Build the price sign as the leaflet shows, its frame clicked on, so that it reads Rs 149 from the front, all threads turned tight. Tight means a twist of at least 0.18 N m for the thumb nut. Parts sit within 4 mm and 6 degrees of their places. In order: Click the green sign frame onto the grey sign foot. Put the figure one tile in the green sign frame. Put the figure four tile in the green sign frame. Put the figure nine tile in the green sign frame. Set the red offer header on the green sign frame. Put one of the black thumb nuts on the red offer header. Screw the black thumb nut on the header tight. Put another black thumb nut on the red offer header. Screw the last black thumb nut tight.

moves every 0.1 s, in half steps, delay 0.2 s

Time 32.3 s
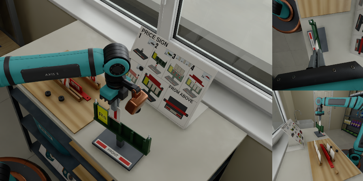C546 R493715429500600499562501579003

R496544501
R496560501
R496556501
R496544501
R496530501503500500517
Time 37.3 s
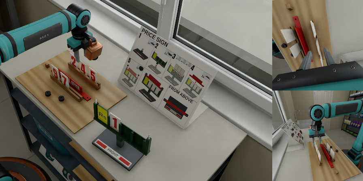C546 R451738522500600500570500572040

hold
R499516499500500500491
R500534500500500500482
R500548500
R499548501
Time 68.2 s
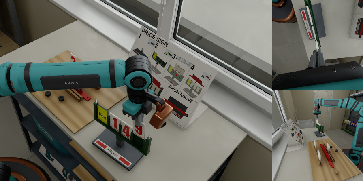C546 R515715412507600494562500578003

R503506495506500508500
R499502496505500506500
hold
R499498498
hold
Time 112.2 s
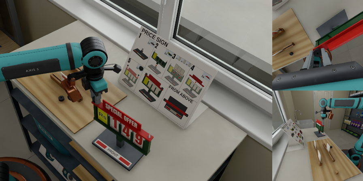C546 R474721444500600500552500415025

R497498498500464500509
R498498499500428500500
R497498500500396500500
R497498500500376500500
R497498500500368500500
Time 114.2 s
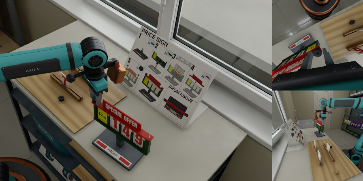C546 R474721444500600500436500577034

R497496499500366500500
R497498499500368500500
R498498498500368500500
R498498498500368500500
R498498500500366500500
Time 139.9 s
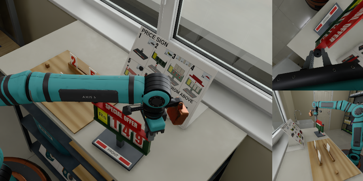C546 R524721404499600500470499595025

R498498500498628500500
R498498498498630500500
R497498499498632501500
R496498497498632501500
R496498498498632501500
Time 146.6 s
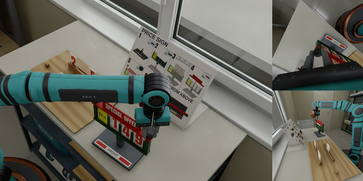C546 R524721404500600500400500500026

R496498500500638500500
R497498500500636500500
R497498500500636500500
R497498501500636500500
R496498501500638500500
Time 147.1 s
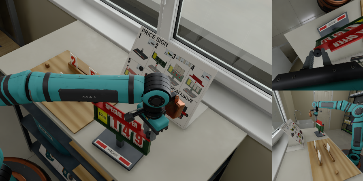C546 R524721404500600500449500586026

R496498500500636500500
R496498500500636500500
R496498501500636500500
R497498499500638500500
R497498500500638500500
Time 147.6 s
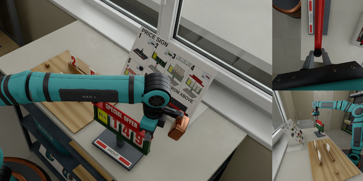C546 R524721404500600500548500588026

R497498500500636500500
R497498501500636500500
R496498499500636500500
R496498500500636500500
R496498501500636500500
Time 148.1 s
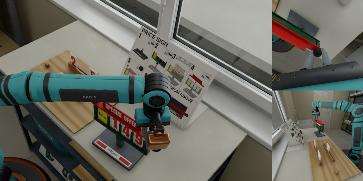C546 R524721404500600500600500503026

R497498499500636500500
R497498499500638500500
R497498500500616500500
R497498501500572500500
hold
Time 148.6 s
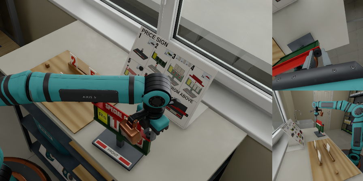C546 R524721404500600500553500415026

R496498499500508500500
hold
hold
R496498499500484500510
R496498499500464500508
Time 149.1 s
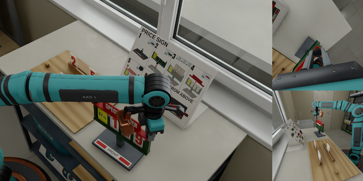C546 R524721404500600500524500403026

R496498501500428500500
R497496501500398500500
R497496501500376500500
R498496499500370500500
R497498500500368500500
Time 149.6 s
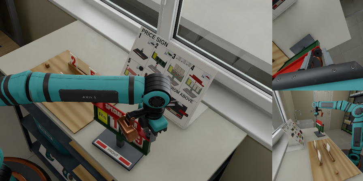C546 R524721404500600500557501418034

R497498499502368499500
R496498500501366497500
R496496499500366498500
R496496500500366498500
R498496501500368500500
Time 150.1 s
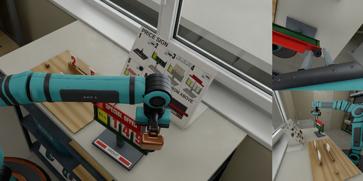C546 R524721404499600501600501503034

R497498501500368500500
R497498500501368498500
R497498500501368499500
R497496499502368499500
R497496499500366500500
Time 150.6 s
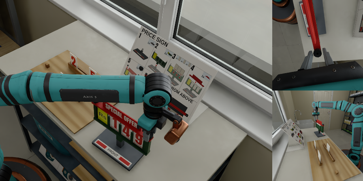C546 R524721405499600500550501587034

R496496499500366500500
R496496500500366500500
R496498499502368499500
R498498499503368499500
R498498499500368500500
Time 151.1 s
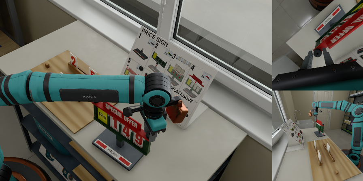C546 R524721404499600499453500588034

R497496500500368500500
R496496502500368500500
R496496501500368500500
R498496500500366500500
R498498500500366500500
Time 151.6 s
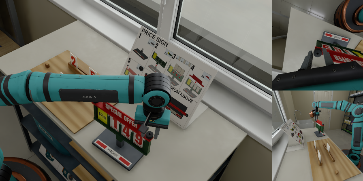C546 R524721404500600500400500508034

R496498499500366500500
R496498500500368500500
R496496499500400500500
R497496500500444500500
hold
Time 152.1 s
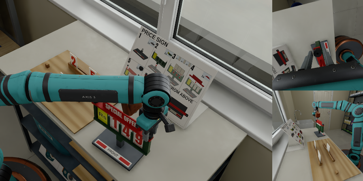C546 R524721404500600500441500419034

hold
hold
R497498499500500500466
hold
hold
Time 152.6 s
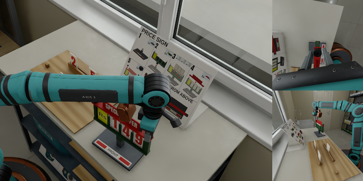C546 R524721404500600500462500407034

hold
R497496499500502500500
R498498501500534500500
R497498499500578500500
R497498499500614500500
R497498499500630500500
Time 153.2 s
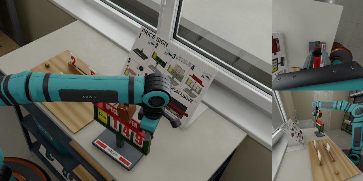C546 R524721404500600500458500409026

R497498500500636500500
R497498500500636500500
R496498500500622500500
R496498499500594500500
R496498500500566500500
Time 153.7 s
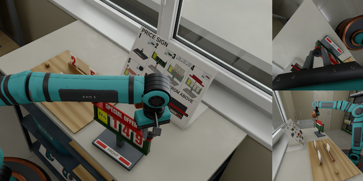C546 R524721404500600500402500480026

R496498501500550500500
R496498499500544500500
R496498499500544500500
R497498499500550500500
R497498499500576500500
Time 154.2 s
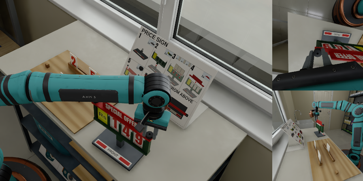C546 R524721404500600500406500535026

R497498499500604500500
R497498500500626500500
R497498500500634500500
R496498499500636500500
R496498500500636500500
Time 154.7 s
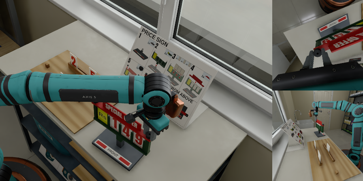C546 R524721404500600500445500583026

R496498499500636500500
R496498500500636500500
R496498501500636500500
R496498500500636500500
R497498500500636500500
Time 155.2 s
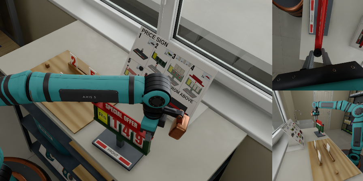C546 R524721404500600500543500590026

R497498500500636500500
R497498501500636500500
R496498501500636500500
R496498500500624500500
R496498500500596500500
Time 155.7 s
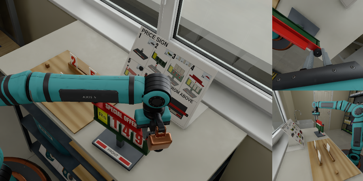C546 R524721404500600500600500509026

R496498501500568500500
R497498499500552500500
R497498499500546500500
R497498500500544500500
R497498500500548500500
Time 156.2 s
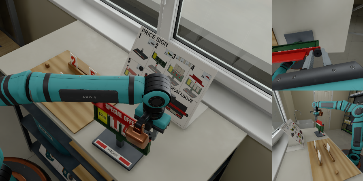C546 R524721404500600500582500442026

R497498500500572500500
R497498500500598500500
R497498500500586500500
R497498501500552500500
hold
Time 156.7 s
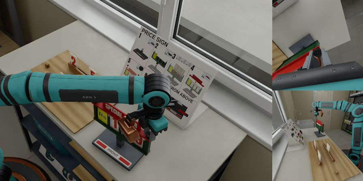C546 R524721404500600500546500411026

hold
hold
R498498500500484500510
R498498500500464500508
R496496499500428500500
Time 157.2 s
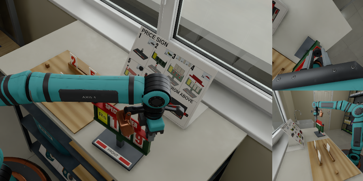C546 R524721404500600500524500403026

R496496501500398500500
R496496500500376500500
R497496500500368500500
R497496500500368500500
R497496499502368499500
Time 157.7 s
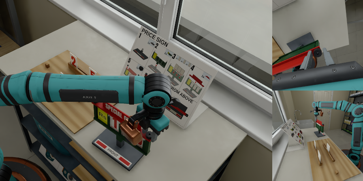C546 R524721405500600500572501431036

R497498499502368499500
R496498499500366498500
R496498500500366498500
R496496501500366498500
R497496501500368500500
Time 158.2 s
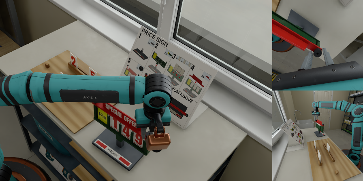C546 R524721404499600500597501524034

R498498499500368500500
R497498500502368499500
R497498499502368499500
R496496499502368499500
R496496498500366500500
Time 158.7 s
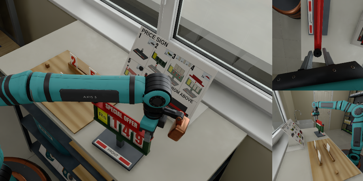C546 R524721404499600500531500595034

R498496500500366500500
R498496499501366498500
R497498501501368498500
R496498499500368500500
R497496500500368500500
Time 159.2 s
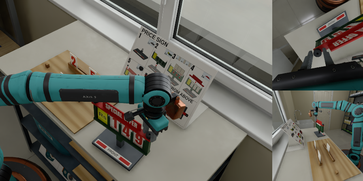C546 R524721404500600500436500577034

R497496499501368502500
R498496501501368502500
R496498500500368500500
R498498500500366500500
R496498499500366500500
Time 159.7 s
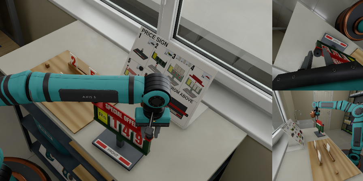C546 R524721404500600500401500487034

R498496499500368500500
R497496500500400500500
R496496501500444500500
hold
R497498499500496500500
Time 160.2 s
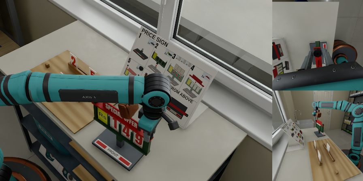C546 R524721404500600500455500411034

hold
hold
R496496501500500500466
R496496501
hold
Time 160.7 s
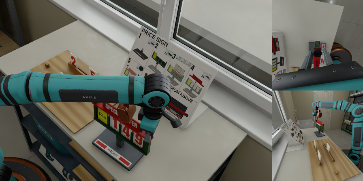C546 R524721404500600500463500407034

hold
R496496500500502500500
R496496500500534500500
R496498500500578500500
R497498499500614500500
R497498499500630500500
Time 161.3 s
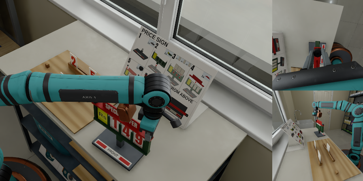C546 R524721404500600500459500409025

R497498500500636500500
R497498500500636500500
R497498501500636500500
R496498499500636500500
R496498500500636500500
